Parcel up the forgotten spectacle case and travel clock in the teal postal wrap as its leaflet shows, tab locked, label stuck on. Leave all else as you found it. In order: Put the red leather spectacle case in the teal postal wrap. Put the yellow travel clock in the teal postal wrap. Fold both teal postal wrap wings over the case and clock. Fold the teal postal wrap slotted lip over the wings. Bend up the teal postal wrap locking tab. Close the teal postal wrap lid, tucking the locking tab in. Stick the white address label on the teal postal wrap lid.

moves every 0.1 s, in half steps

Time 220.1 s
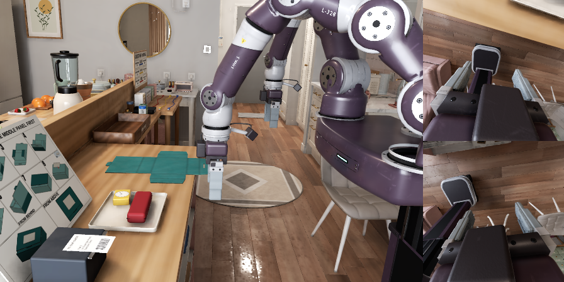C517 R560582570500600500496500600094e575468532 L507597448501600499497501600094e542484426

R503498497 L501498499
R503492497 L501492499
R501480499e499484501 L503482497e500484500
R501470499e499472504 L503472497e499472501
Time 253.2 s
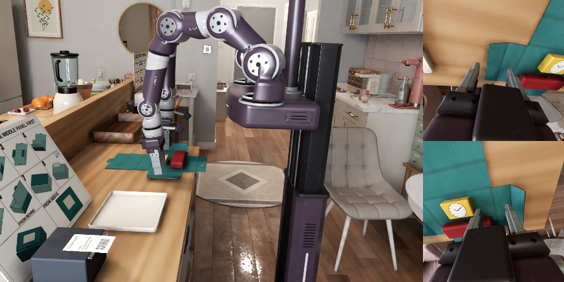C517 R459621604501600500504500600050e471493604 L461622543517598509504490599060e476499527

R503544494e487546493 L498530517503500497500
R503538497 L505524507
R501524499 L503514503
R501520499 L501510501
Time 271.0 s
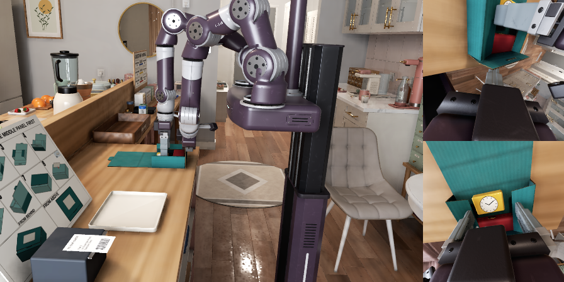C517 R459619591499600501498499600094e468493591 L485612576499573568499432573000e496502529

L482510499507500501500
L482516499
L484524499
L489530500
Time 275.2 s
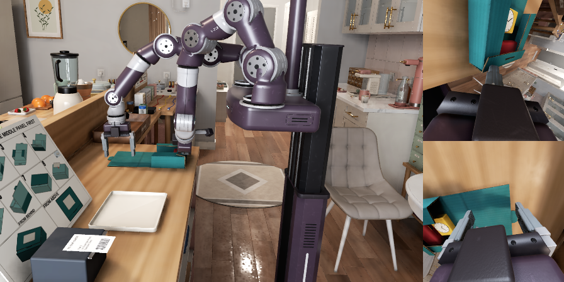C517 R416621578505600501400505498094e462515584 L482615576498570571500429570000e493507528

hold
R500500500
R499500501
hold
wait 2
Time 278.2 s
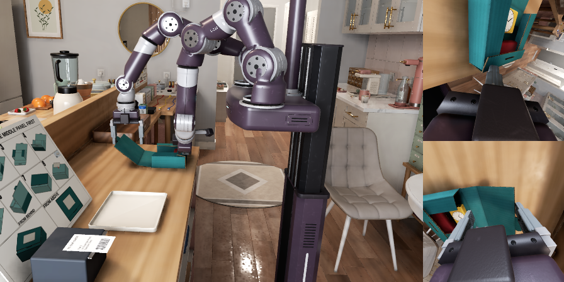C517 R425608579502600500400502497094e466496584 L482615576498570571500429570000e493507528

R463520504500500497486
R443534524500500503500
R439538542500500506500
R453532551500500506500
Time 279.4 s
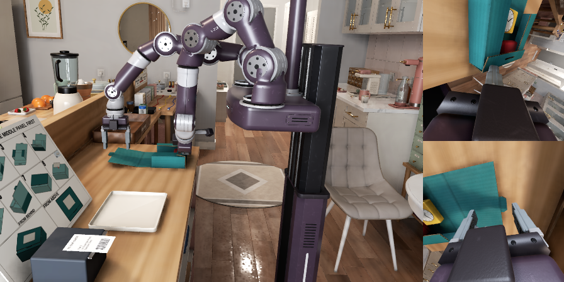C517 R410618590500600500400500497080e461513592 L482615576498570571500429570000e493507528

R503534500
R504538498
R506532500499502501500
R511522500
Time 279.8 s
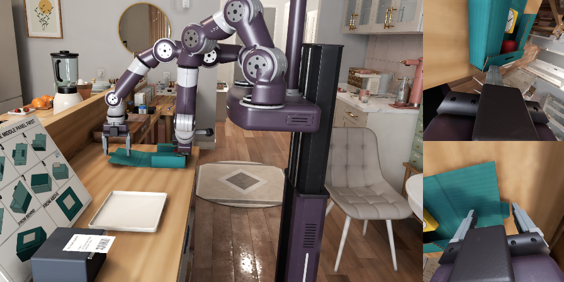C517 R411625590500600500400500498080e461519592 L482615576498570571500429570000e493507528

R516508501500500503500
R514502499500500511500
R514502499499500516500
R517502499499500513500
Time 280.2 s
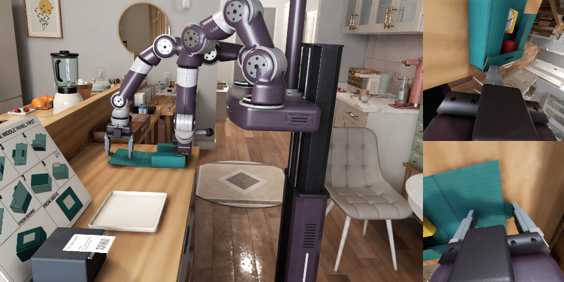C517 R412626590491600500400491498080e461514592 L482615576498570571500429570000e493507528

R520502499500500506500
R521502501501500493500
R520500499499500480500
R517500499499500477500
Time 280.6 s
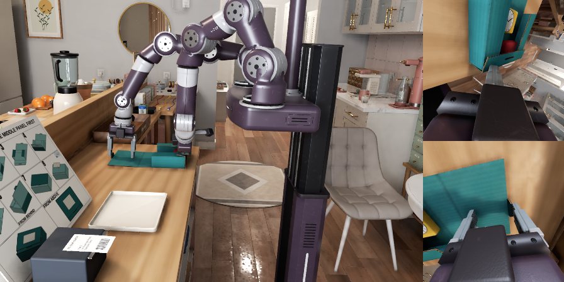C517 R415625590494600500400494498080e461513592 L482615576498570571500429570000e493507528

R518502501501500482500
R520504499501500487500
R523508499500500492500
R520510499500500494500
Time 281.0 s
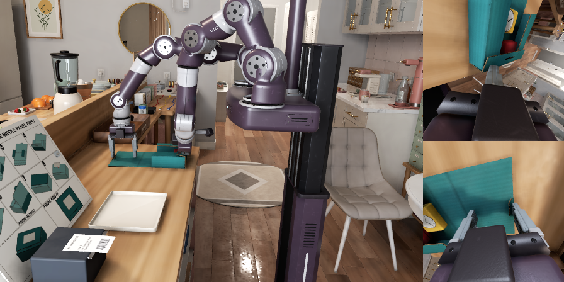C517 R418626590503600500400503498081e461516592 L482615576498570571500429570000e493507528

R514510499
R506498500
R497484500500500497500
R487470499
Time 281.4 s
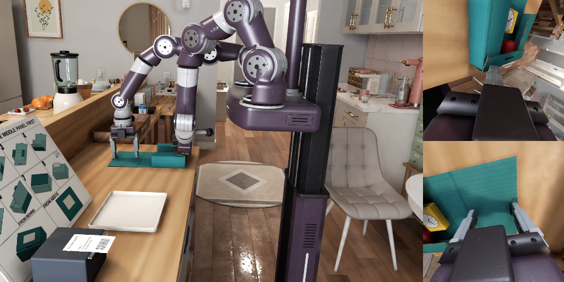C517 R419626590505600500400505498080e461516592 L482615576498570571500429570000e493507528

R483462501500500500514
R483468501500500500500
R486476501
R493486499
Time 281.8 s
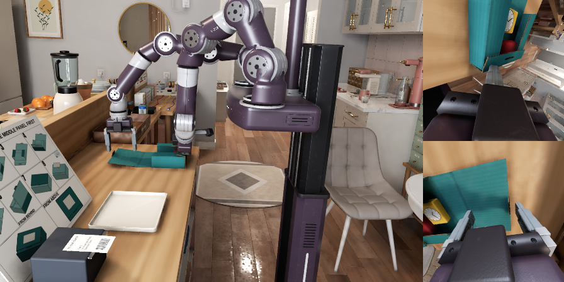C517 R415619590505600500400505498094e461513592 L482615576498570571500429570000e493507528

hold
hold
hold
hold
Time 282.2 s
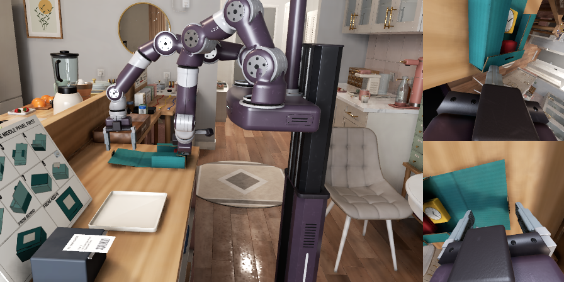C517 R415619590505600500400505498094e461512592 L482615576498570571500429570000e493507528

hold
R501520501
R504538501
R511540500
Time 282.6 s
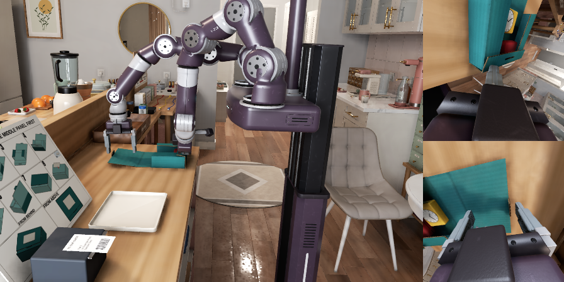C517 R415623590505600500400505498094e461516592 L482615576498570571500429570000e493507528

R514526499
R518500501501500499500
R518472501
R518452501500500497500
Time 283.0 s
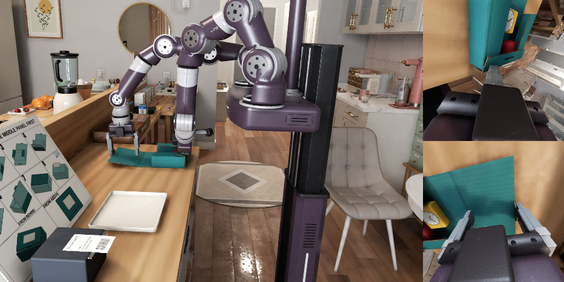C517 R418623590505600500400505498094e461514592 L482615576498570571500429570000e493507528

R523442499500500494500
R528438499500500492500
R533440500501500490500
R538442500500500489500
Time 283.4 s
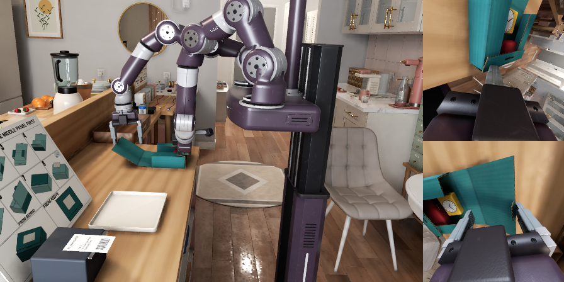C517 R423610590509600501400509498094e464501592 L482615576498570571500429570000e493507528

R541444500500500489500
R545448501501500490500
R551452501500500492500
R554454501498500490500
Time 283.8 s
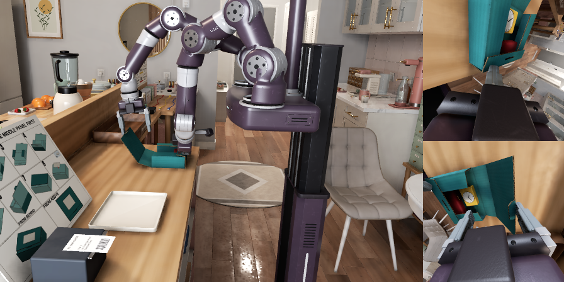C517 R432599590515599500401515498094e468489592 L482615576498570571500429570000e493507528

R557458500500500489500
R562462500
R568466500
R575476501
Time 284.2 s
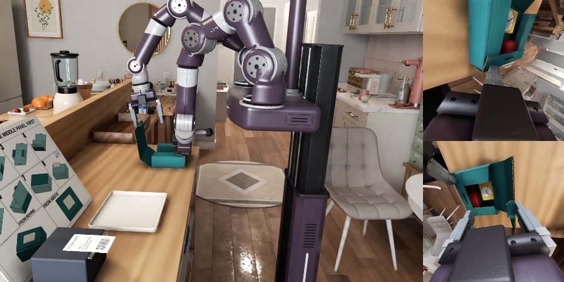C517 R445591591519598500402519498094e475478592 L482615576498570571500429570000e493507528

R579484502499500501500
R581494501499500504500
R579506500500500506500
R567524501502500504500e504490498
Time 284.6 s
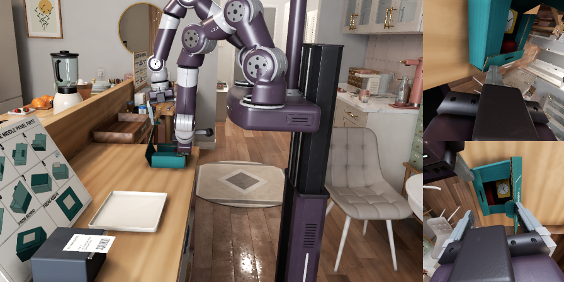C517 R462589591515599500401515498094e482469592 L482615576498570571500429570000e493507528

R547540502502500504500e483514498
R517556499499500504500e467536500
R499566499499500504500e460552499 L507510498
R503560500500500506500e466548499
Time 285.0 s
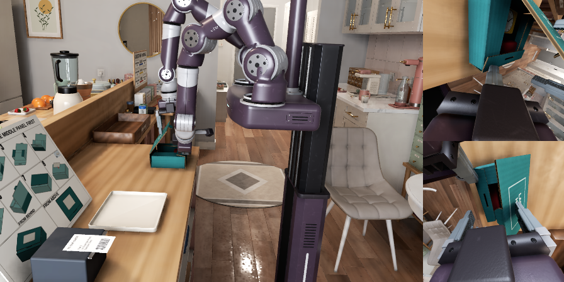C517 R468601591511599500401511498094e476475592 L482615576498570571500429570000e493507528

R518552501500498508500e474540498
R521540501501500514500e484534499 L510510498
R518536501499500516500e484532499
R514528499501500517500 L510510498
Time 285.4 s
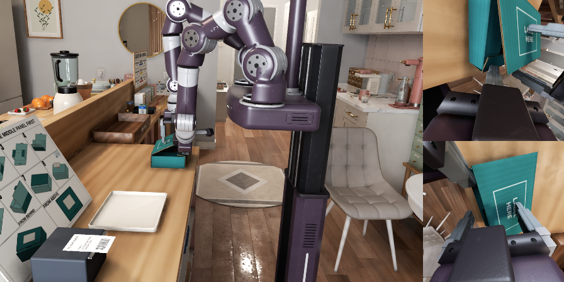C517 R471610591501600500400501498094e472483592 L482615576498570571500429570000e494507528

R511522500499500516500
R508512500499500510500
hold
hold
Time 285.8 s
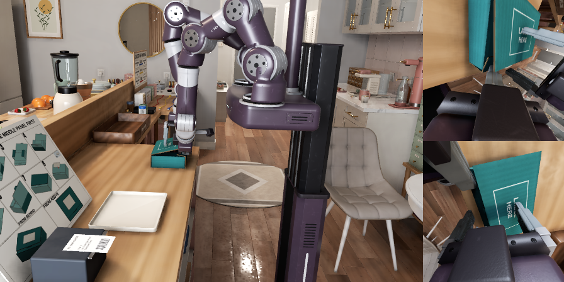C517 R472613591492600500400492498094e471486592 L482615576498570571500429570000e494507528

hold
L511510500
L513510498
L513510498
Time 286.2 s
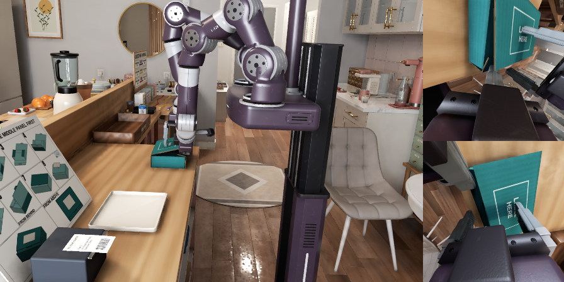C517 R472613591492600500400492498094e471486592 L483615576497570571500429570000e494506528

hold
hold
hold
R503506500
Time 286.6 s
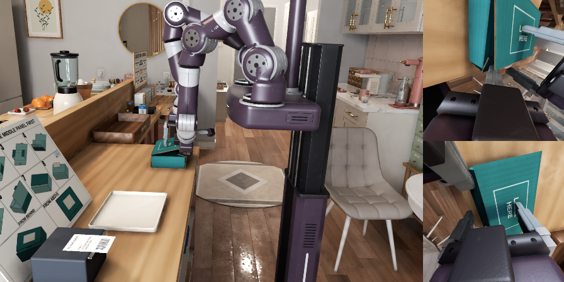C517 R472613591492600500400492498094e471486592 L483615576497570571500429570000e494506528

R503510500
R503512500
R503512500
R503514500 L504510498
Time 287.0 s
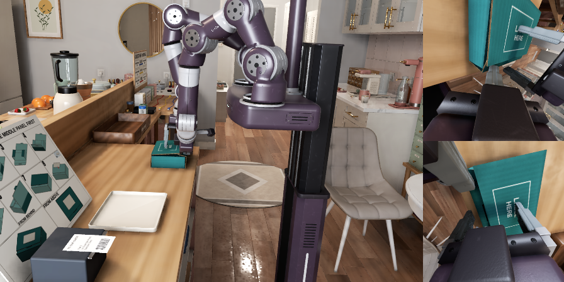C517 R473616591492600500400492498094e470489592 L483615576498570571500429570000e494506528

R503514500
L504510498
R501508501
hold
hold
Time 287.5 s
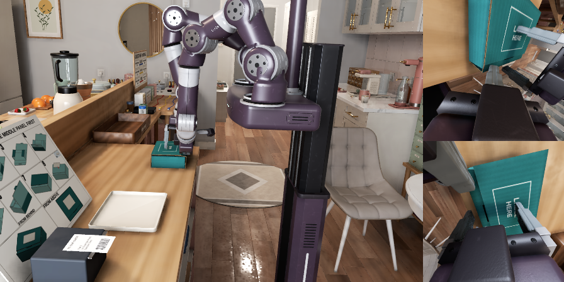C517 R473616591491600500400491498094e469490592 L483615576498570571500429570000e494507528

R502480507 L502488486
R499456513500500497460 L502464469499500499526
R492446514499508501460 L501446457499500501500
R489454512499518501460 L503448446497502503500
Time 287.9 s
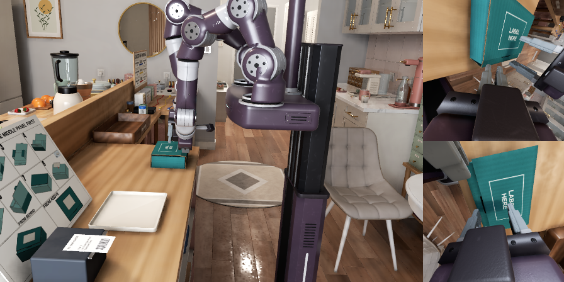C517 R472609594491600499400491500054e473482594 L482609570498571571500429571026e494499523

R489470509497530500460 L504466422490506502500
R490484505496542502464 L503484399482510502500
R487492502496548502500 L500494391478512504500
R489494503494550500500 L502498388478512504500
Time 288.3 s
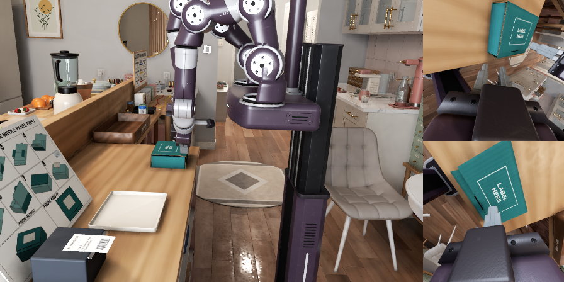C517 R469605595490599499405491529000e475478596 L482604551500578563506437577026e493490511

R490492505493550502500 L504500387478512504500
R492492503494548503500 L504500387476510502500
R490494505494548503500 L504500387476510502500
R487496505494550500500 L504500387476512502500
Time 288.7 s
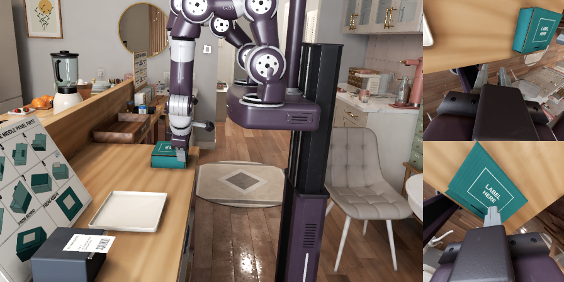C517 R467603596488599498422492562000e476477597 L482603527502586551514450585026e493485497

R487496505494550500500 L504500387476512502500
R486494503494548503500 L502500388476510502500
R486494503494548503500 L504498387475510504500
R487496505493548502500 L504498387475512504500
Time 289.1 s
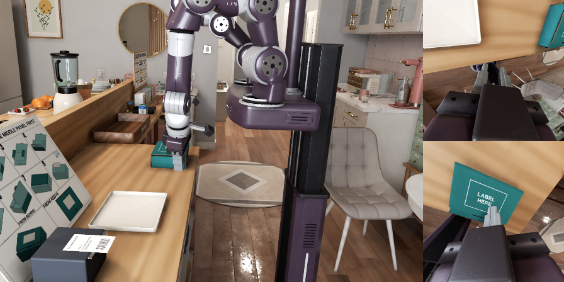C517 R463603597486599499451495587000e476476598 L482603502502593536522464591026e493480485

R490496505493548502500 L502498388476512502500
R489496506496548502500 L502498385476512502500
R487496505496544502500e501500496 L502496385476510502500e493486445
R492496503496538502500e503500497 L502496388476510502500e493488445
